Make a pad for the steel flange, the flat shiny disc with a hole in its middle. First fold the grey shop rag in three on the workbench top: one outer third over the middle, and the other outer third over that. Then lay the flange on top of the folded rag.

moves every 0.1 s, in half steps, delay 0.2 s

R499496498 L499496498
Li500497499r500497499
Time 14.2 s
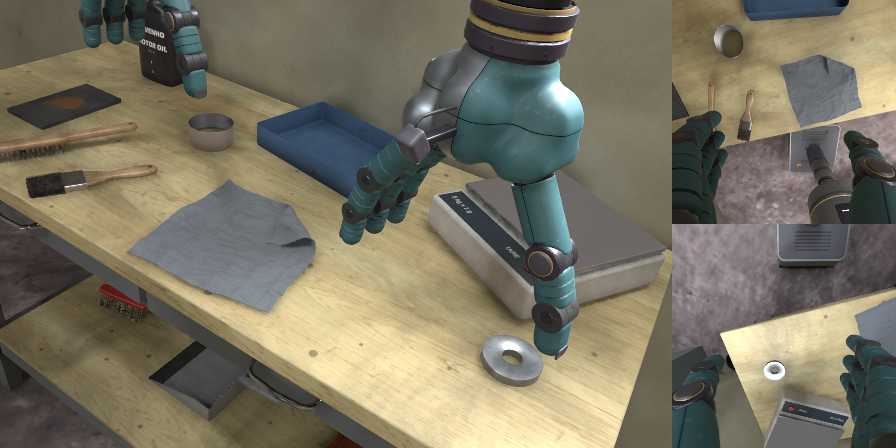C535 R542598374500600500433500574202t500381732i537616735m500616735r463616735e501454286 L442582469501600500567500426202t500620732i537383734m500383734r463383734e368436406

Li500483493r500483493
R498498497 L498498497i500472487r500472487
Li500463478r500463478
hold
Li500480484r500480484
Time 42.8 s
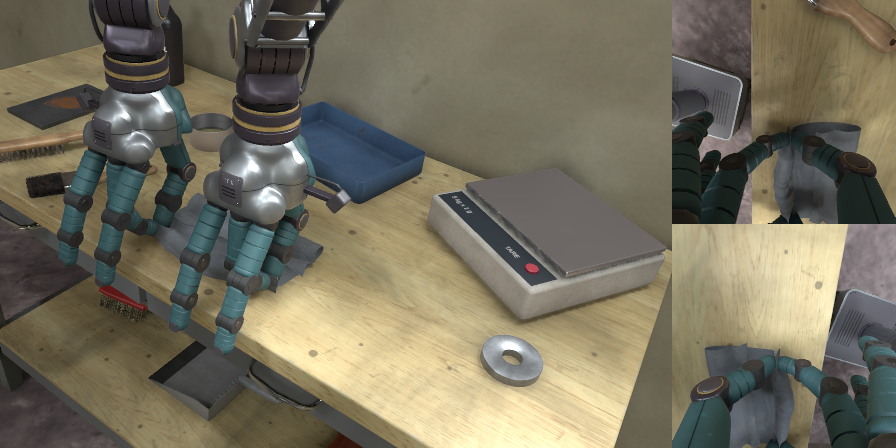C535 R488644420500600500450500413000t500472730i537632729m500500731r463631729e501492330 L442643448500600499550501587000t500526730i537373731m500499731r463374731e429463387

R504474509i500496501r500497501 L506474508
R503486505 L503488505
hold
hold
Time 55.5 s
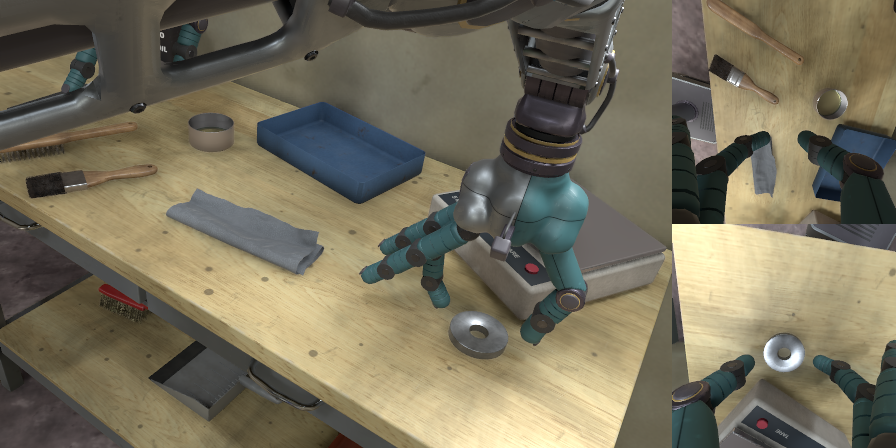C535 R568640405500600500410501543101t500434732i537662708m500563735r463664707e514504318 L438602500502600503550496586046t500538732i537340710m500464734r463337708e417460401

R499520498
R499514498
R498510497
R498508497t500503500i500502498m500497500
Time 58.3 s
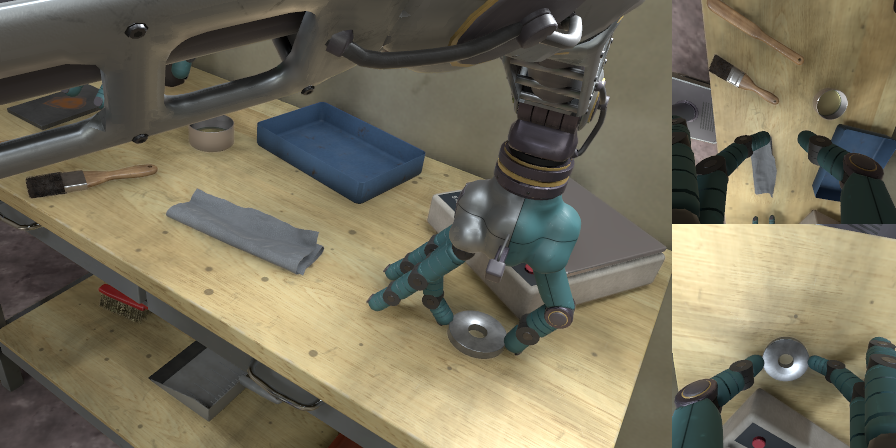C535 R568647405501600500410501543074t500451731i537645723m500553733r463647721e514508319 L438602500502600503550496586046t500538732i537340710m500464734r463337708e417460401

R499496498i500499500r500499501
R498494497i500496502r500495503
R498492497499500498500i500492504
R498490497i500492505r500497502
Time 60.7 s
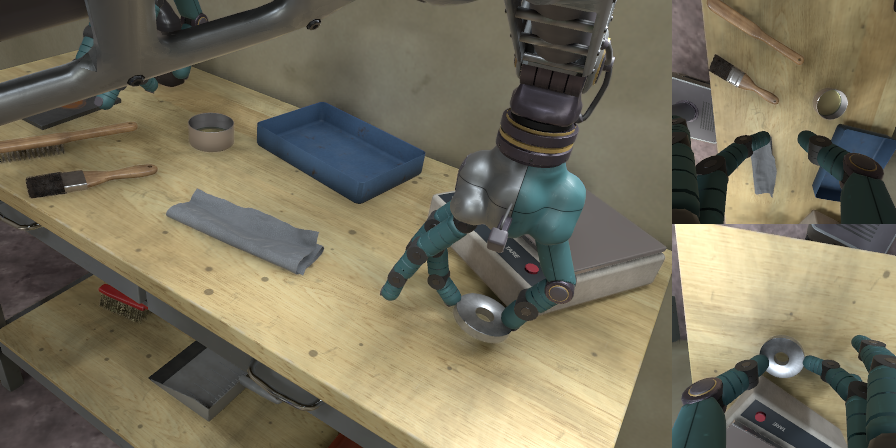C535 R565635406501600500410501543057t500460731i537624732m500545733r463625732e513500318 L438602500502600503550496586046t500538732i537340710m500464734r463337708e417460400

R415488546
R415492546
R415494543497502500500
R415492543
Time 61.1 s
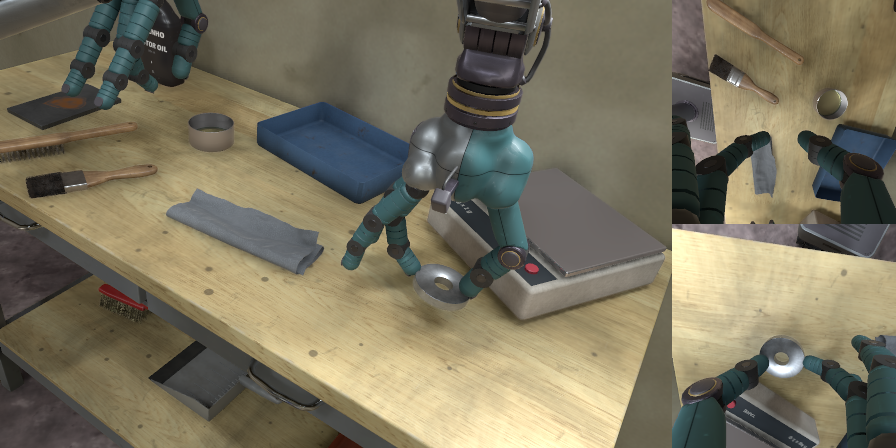C535 R550631415502600499410502544057t500460731i537624732m500545733r463625732e508493323 L438602500502600503550496586046t500538732i537340710m500464734r463337708e417460400

R415492543
R415492543
R415494543
R415494543e472512540
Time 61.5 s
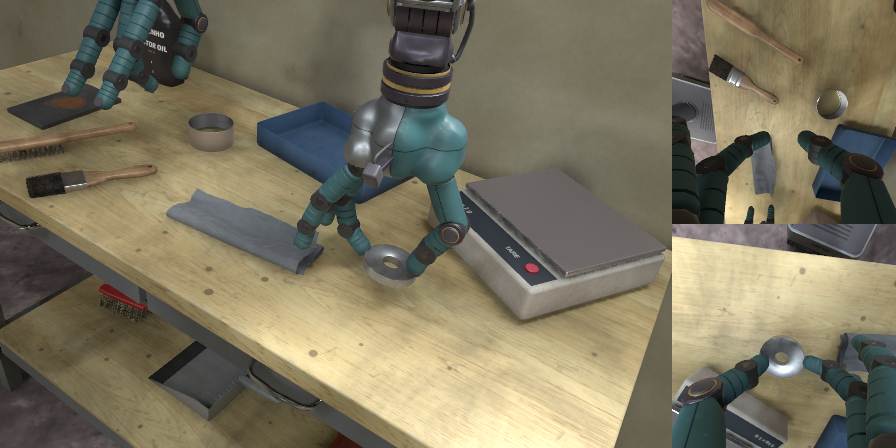C535 R532631425503600498411504545057t500460731i537624732m500545733r463625732e500490331 L438602500502600503550496586046t500538732i537340710m500464734r463337708e417460400

R416494544500500500500t500524492m500469492e469512539
R416492544e464510540
R415492543e461510542
R417494542e461514542
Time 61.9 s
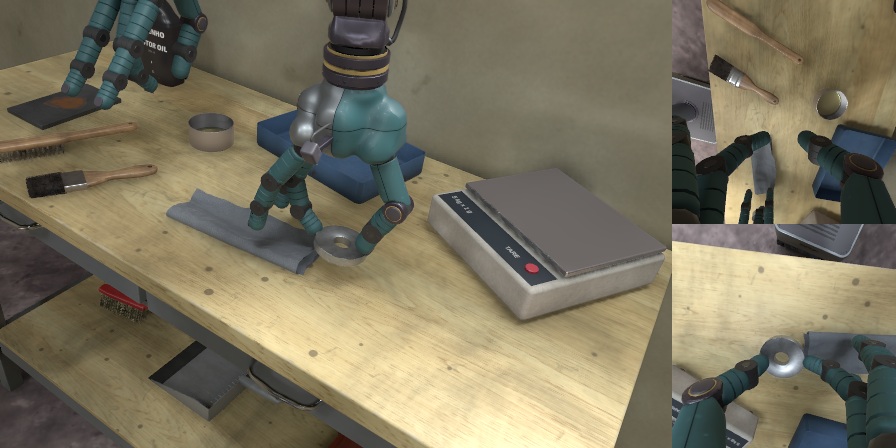C535 R514632435503600498411504545057t500460731i537624732m500545733r463625732e493489339 L438602500502600503550496586046t500538732i537340710m500464734r463337708e417460401

R417494542502502499500e459516546
R418492543
R415494543
R418496540
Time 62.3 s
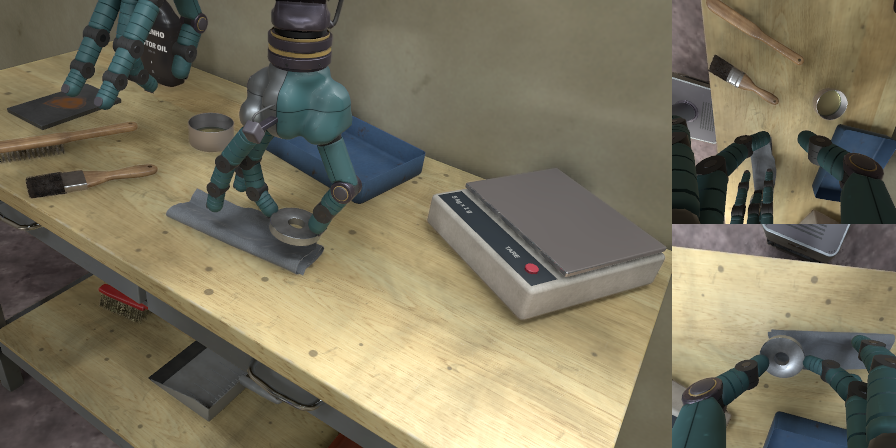C535 R496632445504600498411505546057t500460731i537624732m500545734r463625732e484490348 L438602500502600503550496586046t500538732i537340710m500464734r463337708e417460400

R429506535
R444514528500500500500
R463518517
R477516509
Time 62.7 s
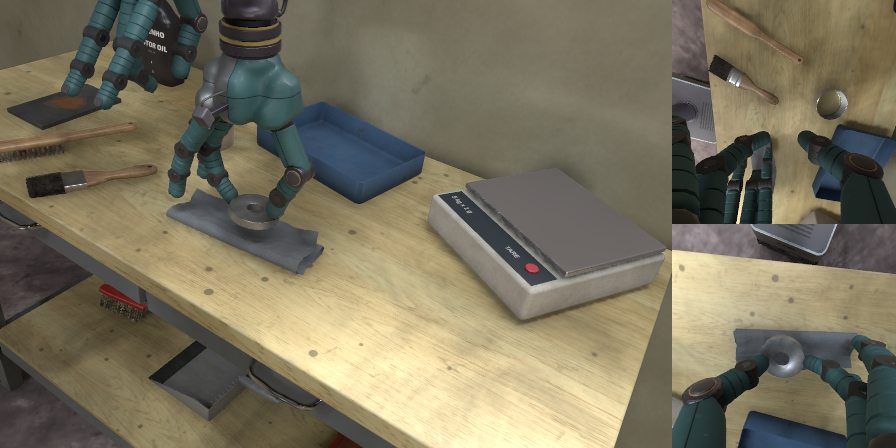C535 R480633454504600497411505546057t500460731i537624732m500545734r463625732e475492356 L438602500502600503550496586046t500538732i537340710m500464734r463337708e417460400

R493508500
hold
hold
hold
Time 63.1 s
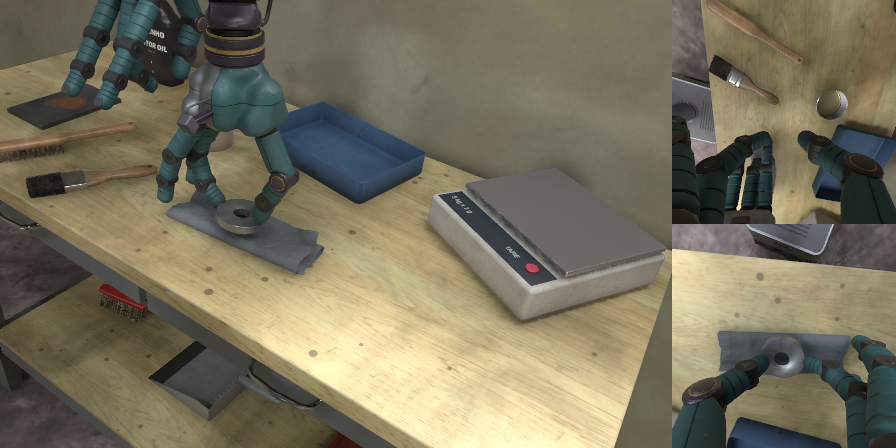C535 R476637456504600497411505546057t500460731i537624732m500545734r463625732e471496360 L438602501502600503550496586046t500538732i537340710m500464734r463337708e417460400

hold
hold
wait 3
R502496496
R502500496
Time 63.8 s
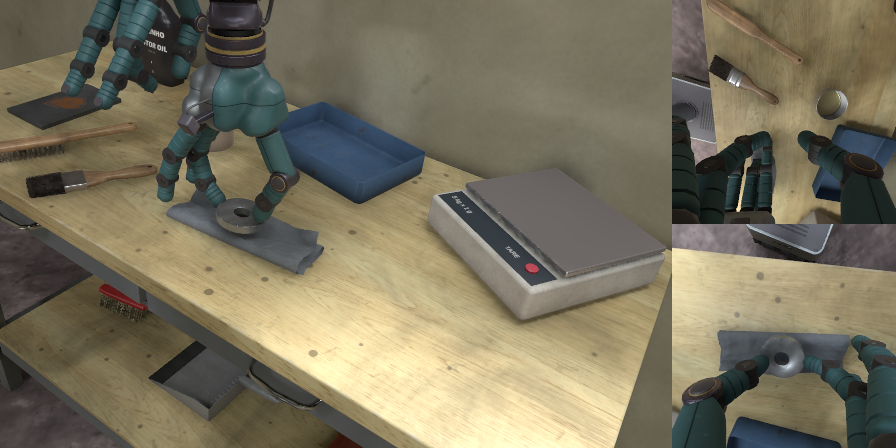C535 R476637456504600498411505546057t500460731i537624732m500545734r463625732e471496359 L438602501502600503550496586046t500538732i537340710m500464734r463337708e417460400

R501504494
R499504496
R500504497
R500504497
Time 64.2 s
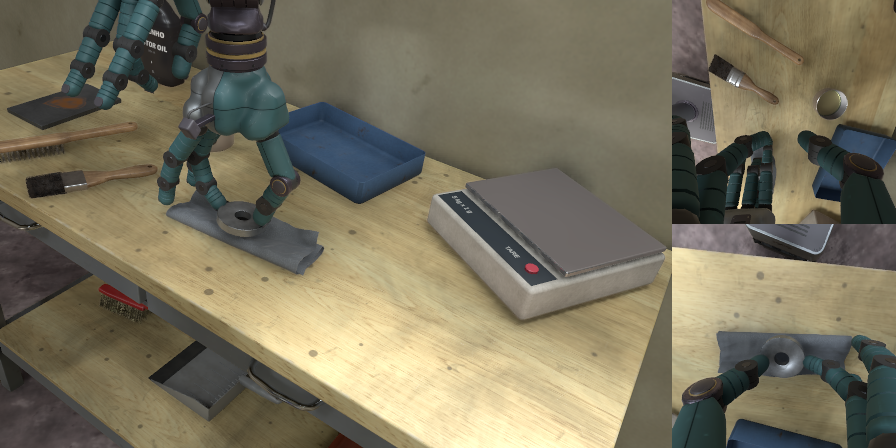C535 R476639456504600497411505546057t500460731i537624732m500545734r463625732e472497360 L438602500502600503550496586046t500538732i537340710m500464734r463337708e417460400

R500504497t500524493m500465490
R499504498502500499500
R498504497
R498504497
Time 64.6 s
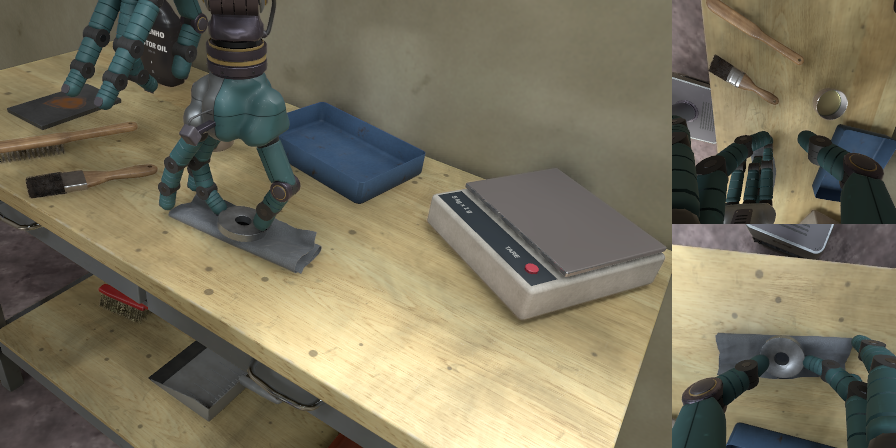C535 R477641456504600497411505546057t500460731i537624732m500545734r463625732e472498360 L438602500502600503550496586046t500538732i537340710m500464734r463337708e417460400

R499504496
R499506496
R499506496
R499492496
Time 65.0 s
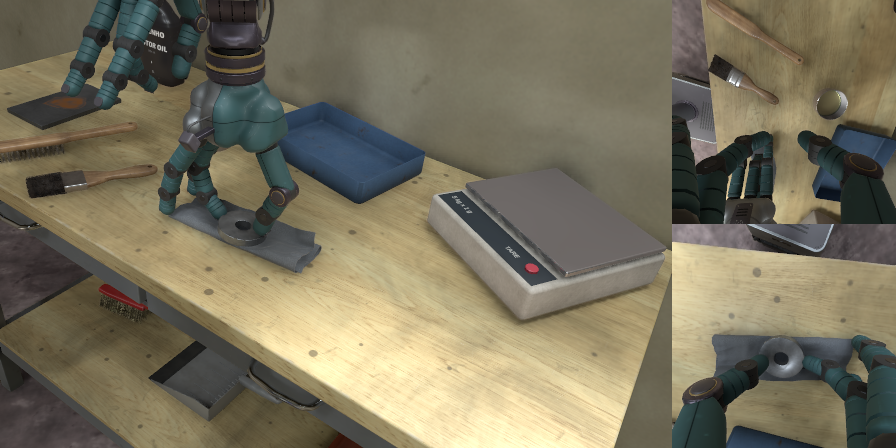C535 R476644456504600498411505546057t500459732i537624732m500544734r463625732e471499361 L438602500502600503550496586046t500538732i537340710m500464734r463337708e417460400

hold
hold
hold
hold
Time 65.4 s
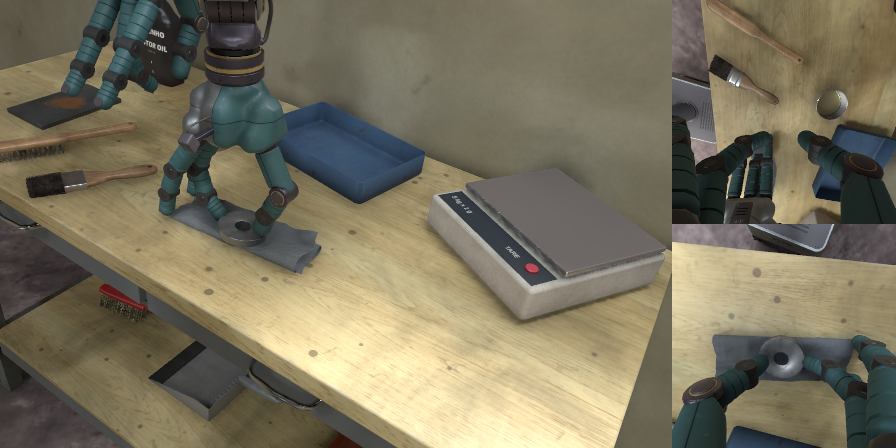C535 R476644456505600498411505546057t500459732i537624732m500544734r463625732e471499361 L438602501502600503550496586046t500538732i537340710m500464734r463337708e417460400

hold
R500494497t500526492m500465490
Rt500520494i500508497m500471492r500507497
R500482497t500504498i500525487m500489498r500524487
R500464497t500485500i500526485m500508501r500529483
R500442497t500476500i500522485m500518501r500527482
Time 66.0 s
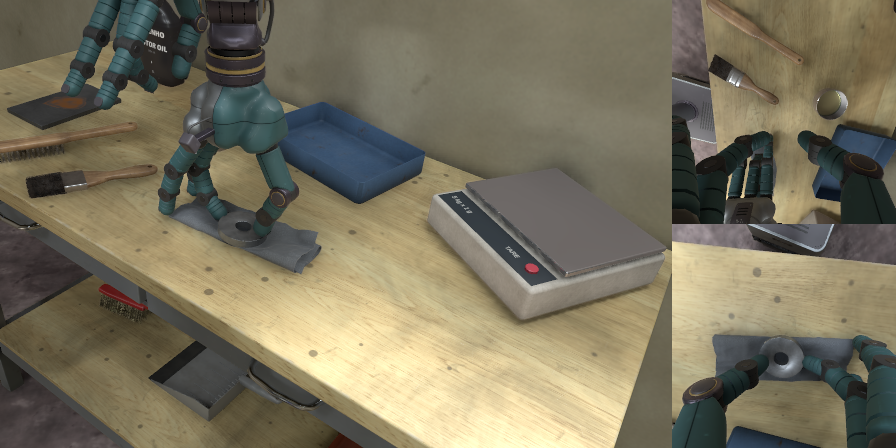C535 R476644456505600498411505546057t500459732i537626732m500544734r463626732e471499361 L438602500502600503550496586046t500538732i537340710m500464734r463337708e417460400

R498426494t500474500i500516487m500524501r500519485
R498414497t500484500i500514488m500515500
R499406498
R498412497i500505496m500501500
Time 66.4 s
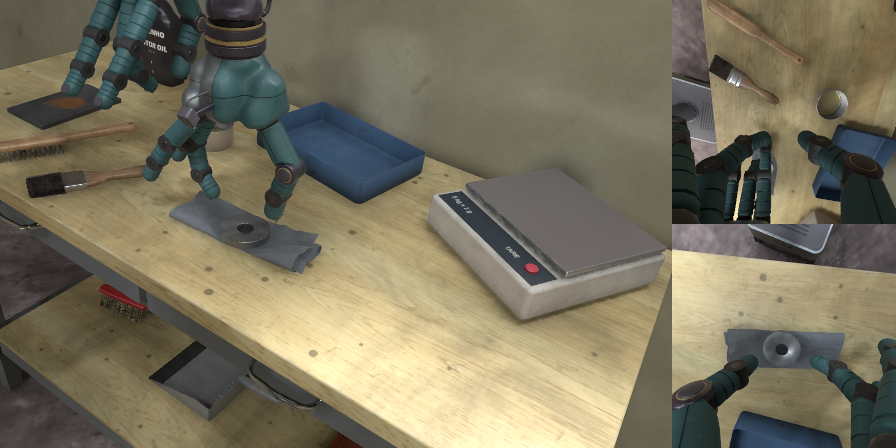C535 R476632456505600499411505546096t500437732i537657712m500561735r463660710e472493358 L438602500502600503550496586046t500538732i537340710m500464734r463337708e417460400

R499426496
R500446497
R500462497497500502500
R500480497
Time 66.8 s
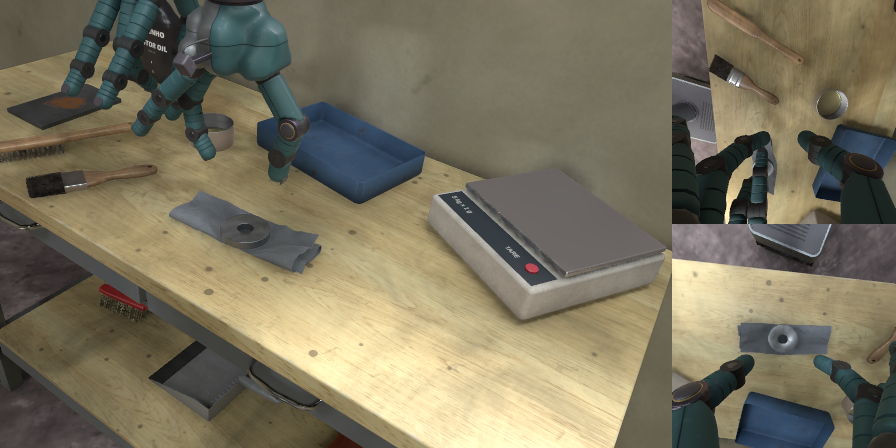C535 R476615456505600499411505546102t500434732i537664706m500564734r463664707e471482354 L438602500502600503550496586046t500538732i537340710m500464734r463337708e417460400

hold
hold
hold
hold
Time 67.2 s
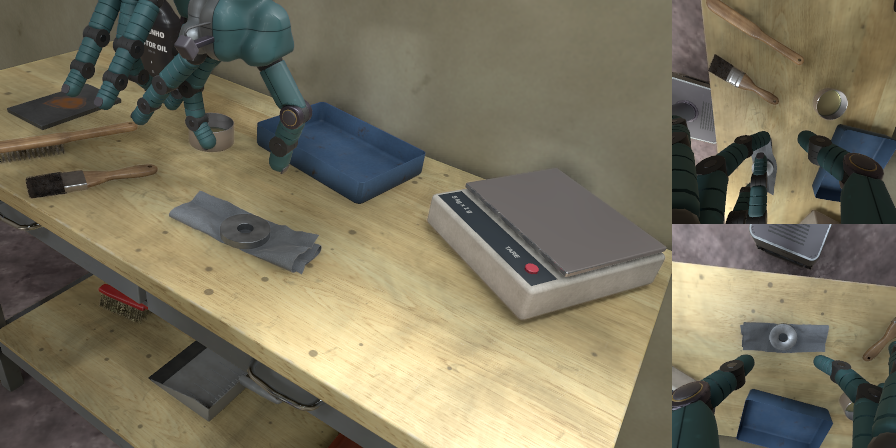C535 R476611456504600497411504546102t500434732i537664706m500564734r463664707e471482354 L438602500502600503550496586046t500538732i537340710m500464734r463337708e417460400

hold
hold
hold
hold
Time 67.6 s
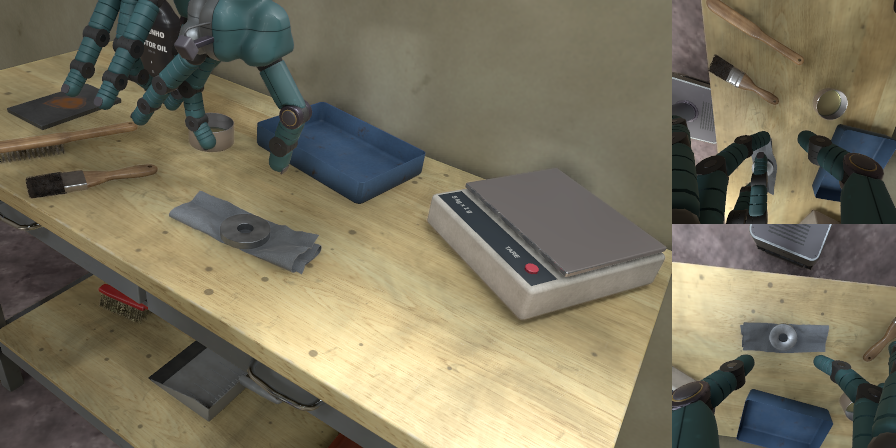C535 R476611456504600497411504546102t500434732i537664706m500564734r463664707e470482354 L438602500502600503550496586046t500538732i537340710m500464734r463337708e417460400

hold
hold
hold
hold
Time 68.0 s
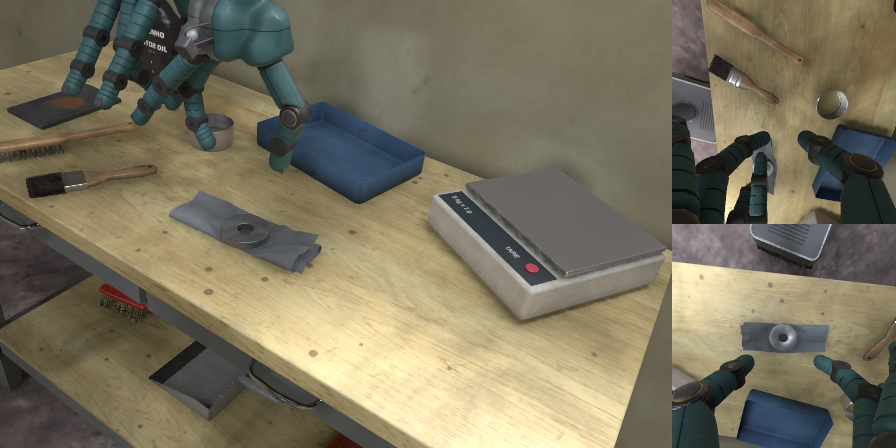C535 R476612456504600497411504546102t500434732i537664706m500564734r463664707e470482354 L438602500502600503550496586046t500538732i537340710m500464734r463337708e417460400

done
